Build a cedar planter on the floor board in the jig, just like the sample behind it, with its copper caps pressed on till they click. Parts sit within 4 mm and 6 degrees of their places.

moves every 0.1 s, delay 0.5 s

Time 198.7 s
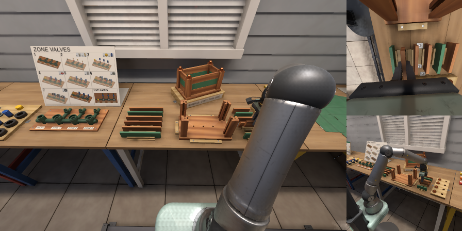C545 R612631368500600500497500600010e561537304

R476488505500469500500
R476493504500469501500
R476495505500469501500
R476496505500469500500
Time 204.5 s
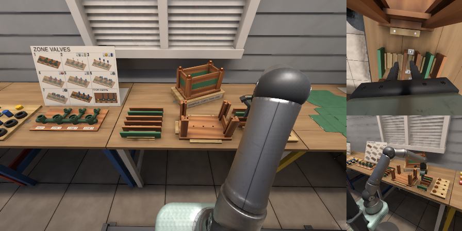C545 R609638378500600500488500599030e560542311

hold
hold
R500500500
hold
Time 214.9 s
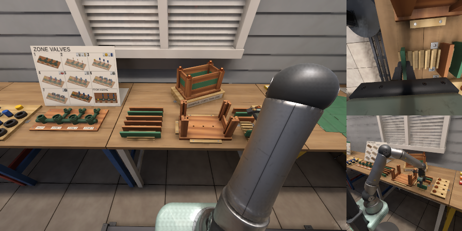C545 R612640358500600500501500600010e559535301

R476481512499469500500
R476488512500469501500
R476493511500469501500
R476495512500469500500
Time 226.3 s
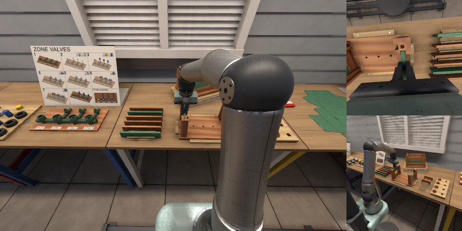C545 R515624376500600500400500501010e531528294

hold
hold
R500498500
R501488500500501500500
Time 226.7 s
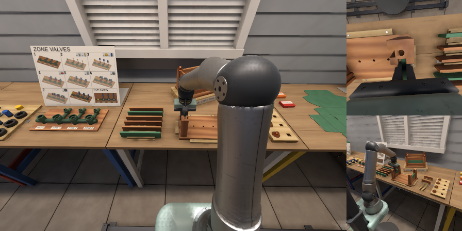C545 R515633376500600500400500501013e531531299

R504476500500502500500
R515465502500507500500
R528460504500513500500
R540465506500518500500
R547474507500522500500
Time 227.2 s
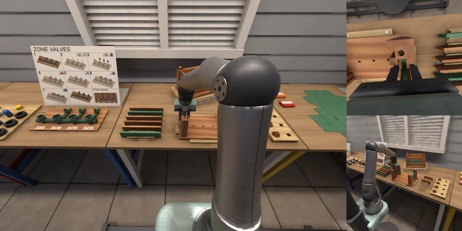C545 R515634376500600500400500501030e531531299

R552485508500524500500
R553491507500525500500
R554495508500525500500
R554497508500525500500
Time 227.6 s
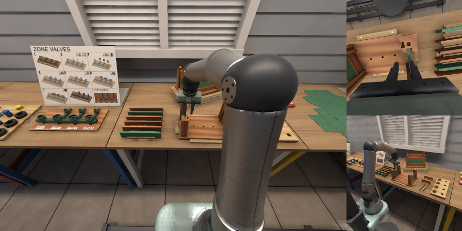C545 R522620377500600500401500512030e533528293

R554498508500525500500
R553499508500525499500
R553501507500525499500
R553503507500524500500
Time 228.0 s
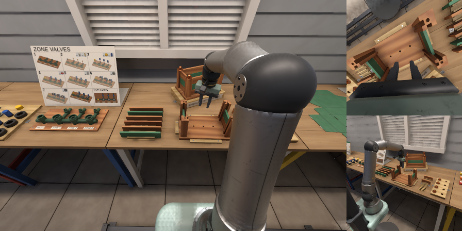C545 R544611380500600500411500546030e538528293

R554507508500524500500
R553512508500525500500
R551520508500524500500
R548527507501522499500
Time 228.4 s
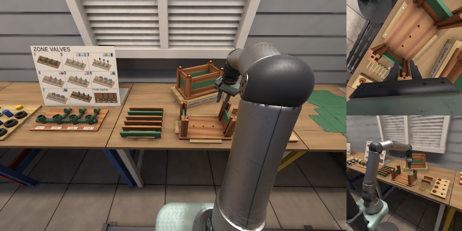C545 R568610383500600500435500576030e543531298

R541538506501519499500
R533546505500516500500
R523553504500510500500
R512552502501505499500
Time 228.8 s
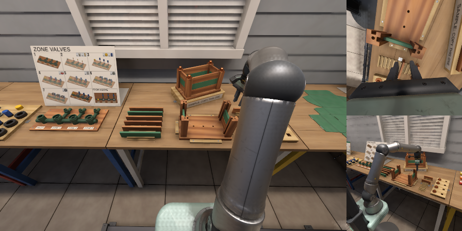C545 R591613386499600500468500595030e551537308

R504539500501502499500
R500524500
R500512500
R500506500
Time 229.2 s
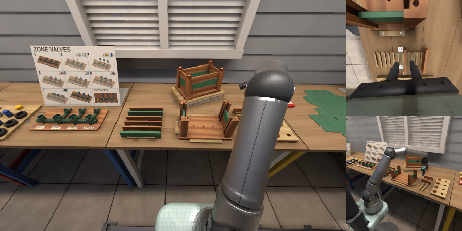C545 R610629388499600500498500600030e559547318

hold
hold
hold
R500500500500500500470
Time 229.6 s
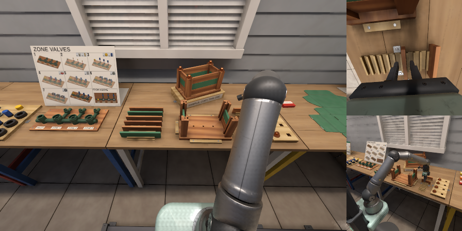C545 R613647389500600500503500600030e562553323

hold
hold
hold
R499493500
R499480500500499500500
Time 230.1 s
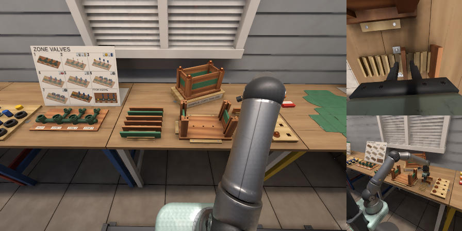C545 R613648389500600500502500600030e562553323

R494467498500493500500
R486461494500482500500
R479461492499474500500
R477464491499470500500
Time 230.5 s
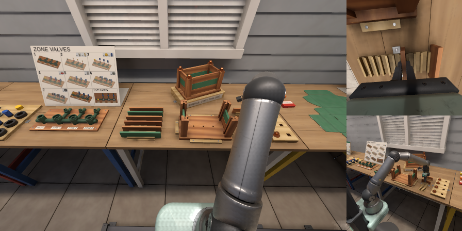C545 R613648389500600500502500600010e562553323

R476468491500469500500
R476469489500469500500
R476468490499468500500
R475468491499468500500
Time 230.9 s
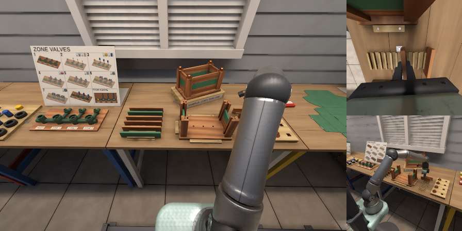C545 R610636388500600501489499599010e560547318

R475469490500468500500
R476469490500469500500
R476470490499469501500
R476475491499468500500
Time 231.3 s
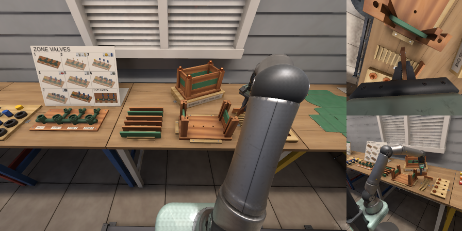C545 R598619383501600501440500580010e554536306

R479486491500472500500
R482501493500478500500
R489514496500485500500
R494520498500493500500
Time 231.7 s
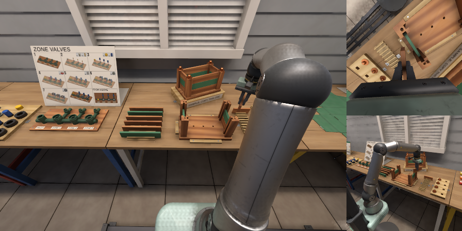C545 R589607379501600501412500548010e551531298

R499518499
R500510500
R500503500500500500500
R500500500
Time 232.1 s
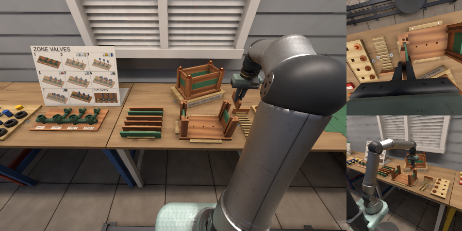C545 R579601376500600501400500508010e549528292

hold
hold
hold
R500502499
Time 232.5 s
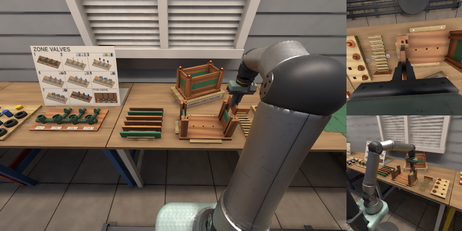C545 R578608375500600500400500502010e548528292

R500503498500501500500
R500504498
R500506499
R500508500
R500509500
R500506500
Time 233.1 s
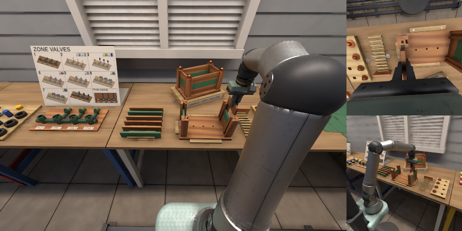C545 R578608375500600500400500502010e548528292

hold
hold
R500511500
R500521500
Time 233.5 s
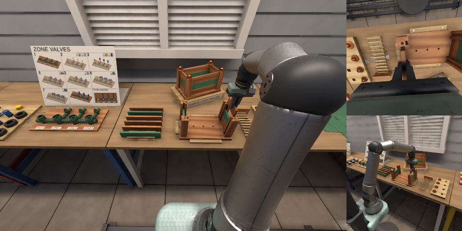C545 R578611375500600500400500503010e549528292

R500523500
R500518500
R500511500
R500505500500500500520
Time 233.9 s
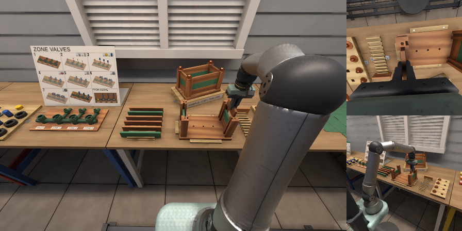C545 R578612375500600500400500503010e549528292

R500502500
hold
hold
R500498500
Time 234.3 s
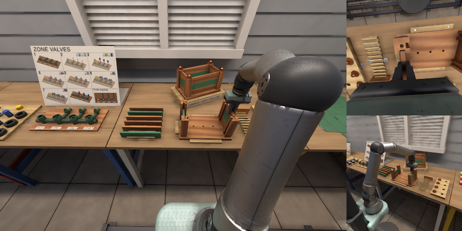C545 R578621375500600500400500503010e549530295

R501488501500501500500
R503478502500503500500
R508472507500510500500
R514472514500517500500
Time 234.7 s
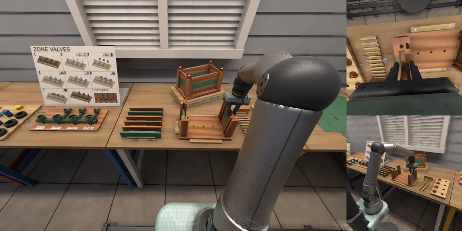C545 R578623375500600500400500503030e550530295

R518482519500524501500
R522494522500528501500
R523504524500529500500
R523509524500529500500
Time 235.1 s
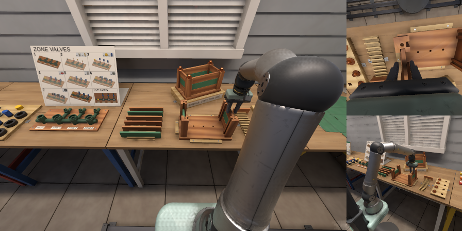C545 R578618375500600500400500505030e549529294

R522512523500529500500
R523515523500529500500
R523517523500529500500
R523518523500529499500
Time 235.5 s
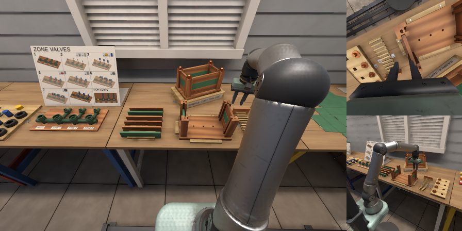C545 R586609383500600500407500538030e552533301

R523520523501529499500
R522523523501529500500
R522529522501528500500
R520536520500525500500
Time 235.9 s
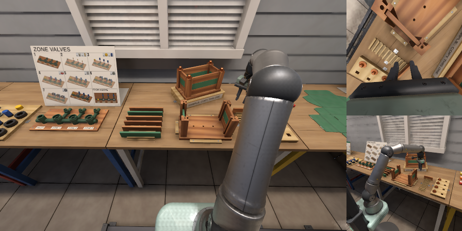C545 R596614393500600500433500574030e556542313

R515543515500519500500
R510546510501512500500
R504536505501506499500
R502524501
